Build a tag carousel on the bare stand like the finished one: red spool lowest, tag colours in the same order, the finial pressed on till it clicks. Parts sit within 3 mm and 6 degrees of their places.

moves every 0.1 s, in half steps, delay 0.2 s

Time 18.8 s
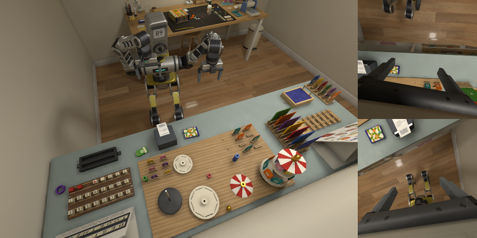C554 R456652434500600500401500484110e410631478 L542665439500600500599500516110e551638505

hold
R500498500 L500498500
R500490500e500490500 L500490500e500490500
R500480500e500478500 L500480500e500480500
R500472500e499470501 L500472500e500470500
R500464500e500464500 L500464500e500464500
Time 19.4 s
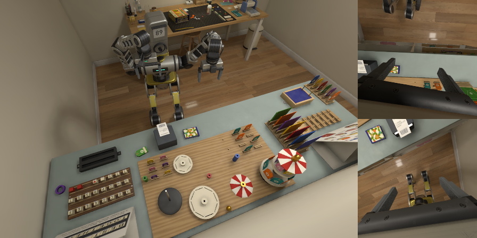C554 R456649434500600500401500484110e411629478 L542662439500600500599500516110e551636505

R500456500e504460499 L500454500e499458499
R500448500e516456510 L500448500e496458496
R500454500e510458507 L500454500e497458497
R501460501e500460500 L500460500e500460500
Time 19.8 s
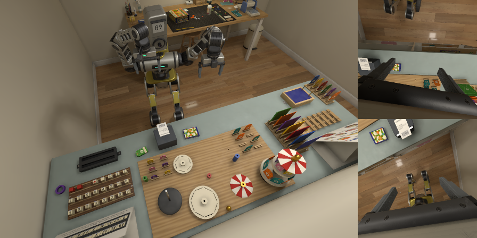C554 R456641434500600500401500484110e411623478 L542654439500600500599500516110e550630505

R500462500e499460499 L500462500e501460501
R499458499e503458503 L500460500e500460500
R500456500e504458504 L500458500e500460500
R501460501e497460497 L500460500e500458500
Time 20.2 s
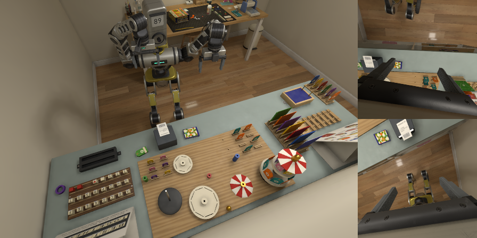C554 R456630434500600500401500484110e413612479 L542643439500600500599500516110e550618505

R500460500e499460499 L500460500e500458500
R499458499e506458506 L500458500e500458500
R500458500e501458501 L500458500e500460500
R501458501e500458500 L500458500e500460500
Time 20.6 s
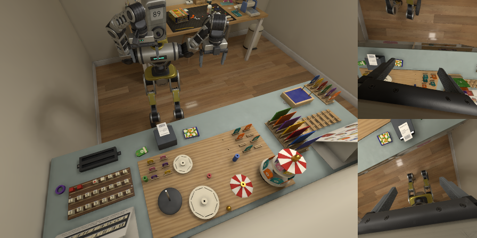C554 R456622434500600500401500484110e413605479 L542635439500600500599500516110e550611505

R499462499e496460496 L500462500e501458501
R500460500e499460499 L500460500e500460500
R500460500e501460501 L500458500e500460500
R500458500e503458503 L500458500e500460500
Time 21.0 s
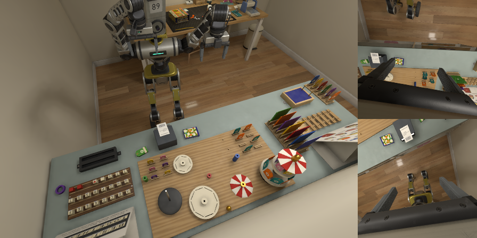C554 R456613434500600500401500484110e413596480 L542626439500600500599500516110e550602505

R500460500e499460499 L500460500e500460500
R500462500e496462496 L500462500e501460501
R500462500e497462497 L500462500e501460501
R500460500e501460501 L500460500e500460500
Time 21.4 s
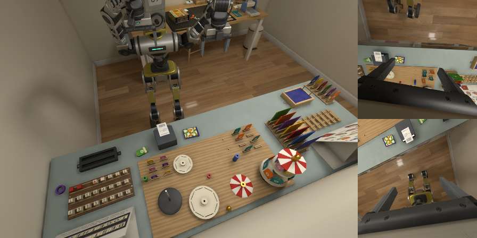C554 R456603434500600500401500484110e412585479 L542616439500600500599500516110e550591505

R500460500e501460501 L500460500e500460500
R500460500e500460500 L500462500e500460500
R500464500e490464490 L500466500e501460501
R500472500e483462492 L500472500e506462503
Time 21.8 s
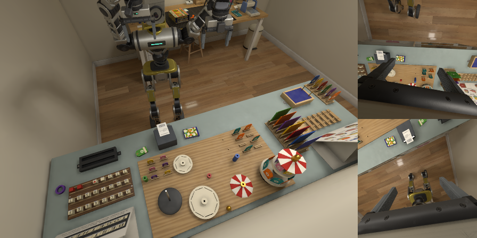C554 R456595434500600500401500484110e413576480 L542608439500600500599500516110e550582505

R500482500e489472497 L500482500e506474503
Re497488500 L500492500e501488501
hold
hold
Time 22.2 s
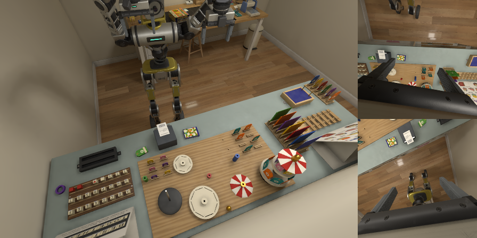C554 R456590434500600500401500484110e410570478 L542604439500600500599500516110e551577505

hold
L500498500
hold
B500500493
B500500478
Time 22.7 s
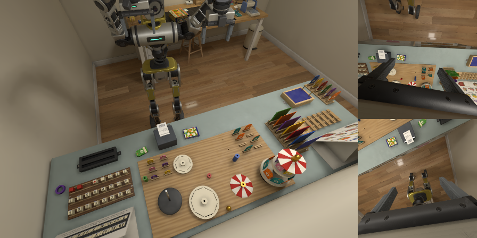C554 R456590434500600500401500484110e410570478 L542603439500600500599500516110e551577505

B500500461
R496500499 L496500499 B500500447
R496500499 B500500438
L499498499 B500500435
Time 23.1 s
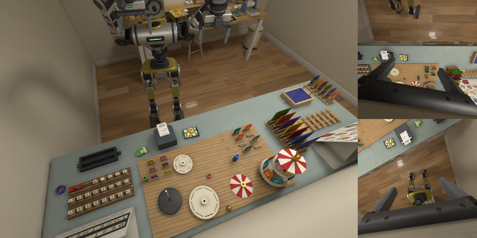C554 R450590435500600500400500490110e407570481 L536603434500600500600500510110e549577499

L499498499 B500500438
B500500445
L501500501 B500500458
B500500474
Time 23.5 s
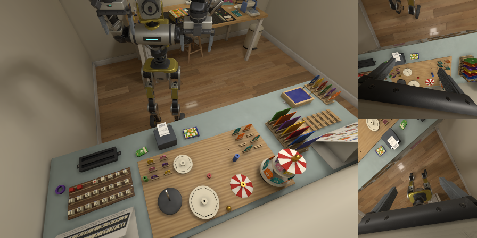C554 R428591438500600500401500512110e396570494 L512603419500600500599500489110e538577479

R503498500 L504500501 B501500490
L506500500 B508500495
B520500489
B534499480
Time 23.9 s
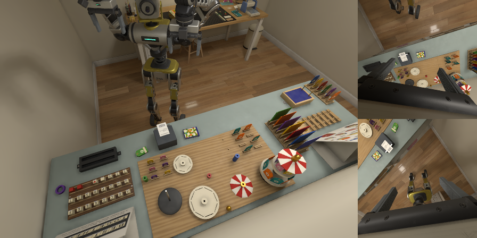C554 R421590440500600500402500519110e394570497 L504603416500600500598500482110e535577475

L494504492 B545499474
L494502494 B553499469
B558498465
B562498463
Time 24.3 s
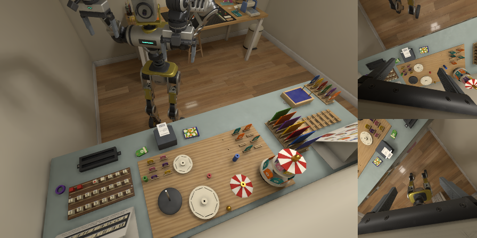C554 R414590429500600500403500524110e389570487 L496603401500600499597500477110e529577458

B563498463
B560498464
B555498467
B548498471
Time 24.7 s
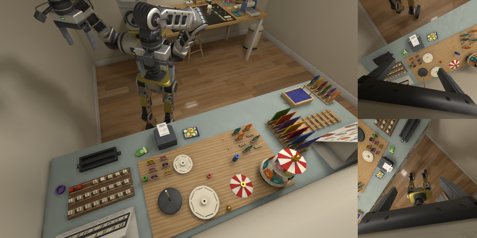C554 R396590408500600500406500534110e378570469 L474603371500600500594500466110e514577424

B539499476
B528500483
L504498504 B515500491
hold
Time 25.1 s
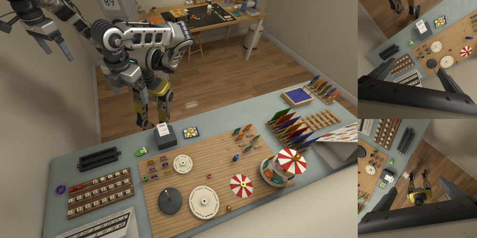C554 R380591393500600500410500543110e368570455 L454603348500600500591500458110e499577398

hold
hold
hold
hold
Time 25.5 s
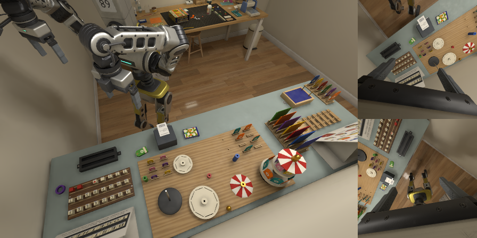C554 R378590391500600500410500544110e366570453 L451603346500600500590500456110e496577394

hold
R501500501
hold
hold
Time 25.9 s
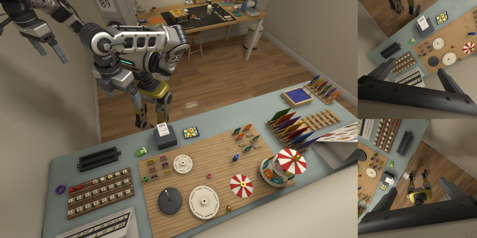C554 R377590391500600500410500544110e366570453 L451603345500600500590500456110e496577394

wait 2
L499502499
L494506494499502501500
L489512489497504506500
L484516485496504507500
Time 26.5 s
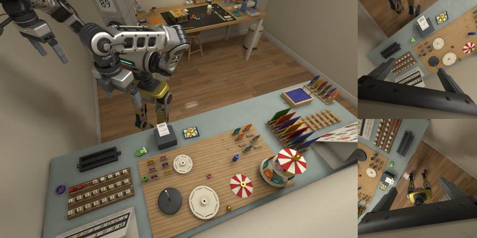C554 R377590391500600500410500544110e366570453 L451603345500600500590500456110e496577394

L481520482494506509500
L476524479495506511500
L471528475493508513500
L467532474492510514500
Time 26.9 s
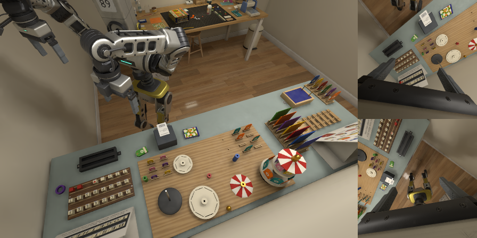C554 R377590391500600500410500544110e366570453 L448607342495600497588503453110e497578392

L461534471490510519500
L457534469488510521500
L454534470488510524500e518530476
L450532471486510526500e519534474
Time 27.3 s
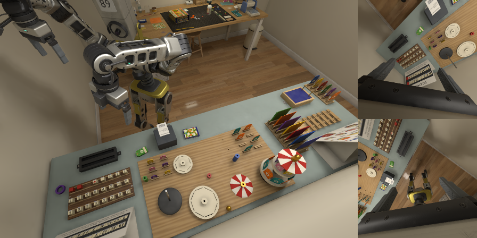C554 R377590391500600500410500544110e366570453 L440613336483598492584510447110e499582389

L446530470486512528500
L443526473483512531500
L440520475484510534500
L442514477481510537500
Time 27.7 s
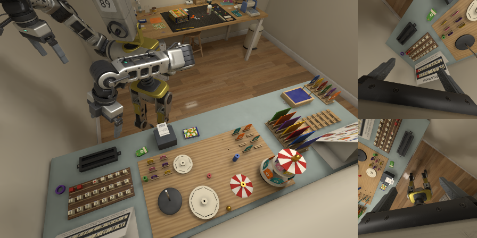C554 R377590391500600500410500544110e366570453 L430621329464592484577519439110e502589384

L443508478479510538500e528546480
L446498481478508543500e528550480
L453486482477506544500e531548485
L462476482472506546500e531548488
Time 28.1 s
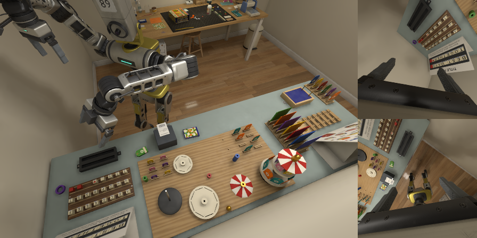C554 R377590391500600500410500544110e366570453 L415624324437573475563530429110e508599378

L470466479467504546500e531548491
L485458472462500544500e531550494
L502448463455496543500e531550497
L522442457443492539500e531548500
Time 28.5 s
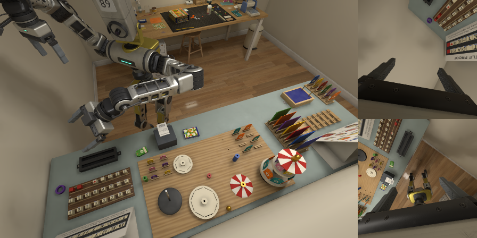C554 R377590391500600500410500544110e366570453 L408619320418546466551533420110e513607377

L540440453431488531500e531550502
L553446451424486521500e526546505
L557458458422484511500e523536505
L558468469421484501500e518528507
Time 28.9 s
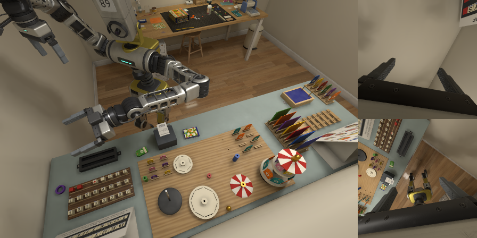C554 R377590391500600500410500544110e366570453 L413606310413498450550505413110e521620377

L555480481424486493500e518530507
L548492491426488487500
L544504501428488483500
L541520512428490477500e520530511
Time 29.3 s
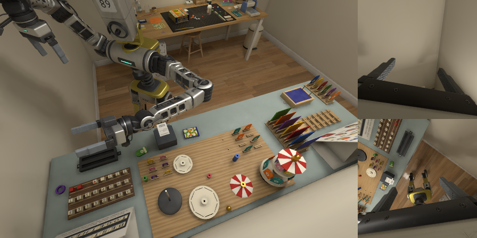C554 R377590391500600500410500544110e366570453 L424600304418472450558462427110e524625378

Re501502499 L544536518432492473500e523530517
L551554522436494468500e530524524
L563568525437494464500e536526529
Re501500499 L581584523441490460500e544528543
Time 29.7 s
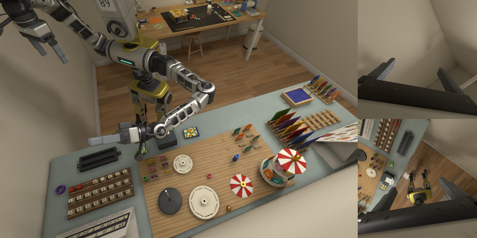C554 R377590391500600500410500544110e366570453 L434604306416462462552422464110e529631381

L605594521446486455500e553520560
L621592522453484451500e558508573
L623582525460482450500e553498580
Re497496503 L619566529464482451500e546486581
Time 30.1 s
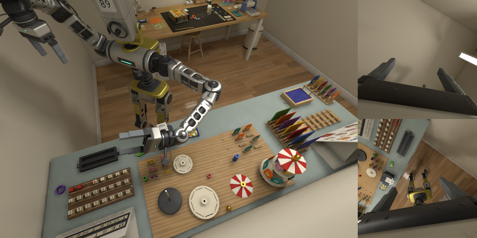C554 R377590391500600500410500544110e366571453 L455624312408477469520403512110e542636395

L614554532468484450500e536472580
L612550537468486441500e532456582
L602536538472492442500e522452572
L587528537478496445500e512448562
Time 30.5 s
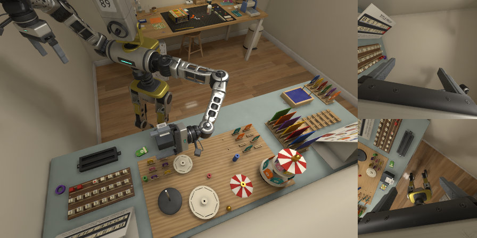C554 R377590391500600500410500544110e366570453 L481638319409504460480409537110e551630413

L580522536481498442500e505442558
L573514537484500442500e498438551
L566508536487504445500e492438543
L557504533489506448500e488442536
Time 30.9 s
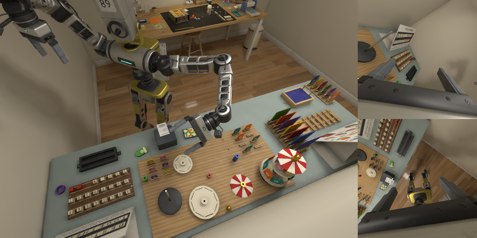C554 R377590391500600500410500544110e366570453 L498644326417531454448430549110e552621423

L551500528491506449500e483444529
L544496526492508453500e481446526
L539494524497508458500e479450519
L533492521498508462500e478454514
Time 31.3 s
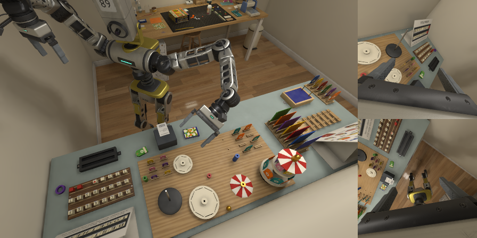C554 R377590391500600500410500544110e366570453 L511645333433558453427461556110e550608431

L527492518498508465500e479460513
L523492514498508470500e480466509
L517492511500508475500
L514492508500506480500
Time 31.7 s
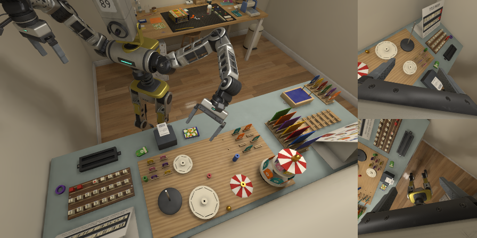C554 R377590391500600500410500544110e366570453 L519643338450574455422486561110e545598435

L510494507498504484500
L504496504500502492500
L501498501501502496500
hold
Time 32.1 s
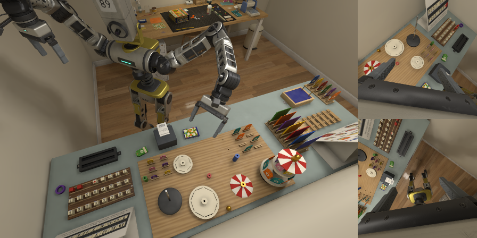C554 R377590391500600500410500544110e366570453 L522642340461581456424499565110e542593436

L501500499500500500500
hold
hold
L503522494499500501500
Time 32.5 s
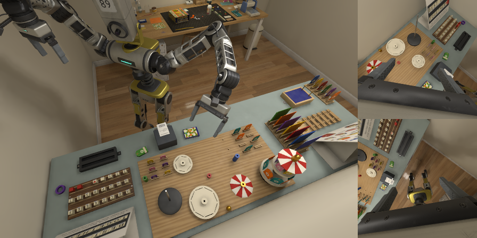C554 R377590391500600500410500544110e366570453 L522641340462582457425500566110e541593436

L508548486497502503500
L515578470494506506500
L521602462492508506500
L522616457490508507500
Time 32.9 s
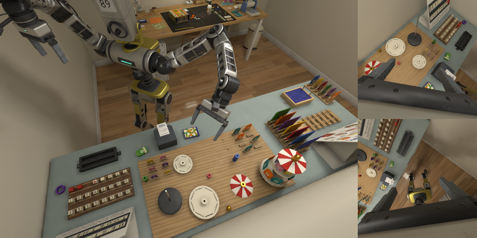C554 R377590391500600500410500544110e366570453 L523648338460581456425500567110e543595435

L522618457492508509460
L522618457492508509460
L523618459490508507460
L523618459490508507463
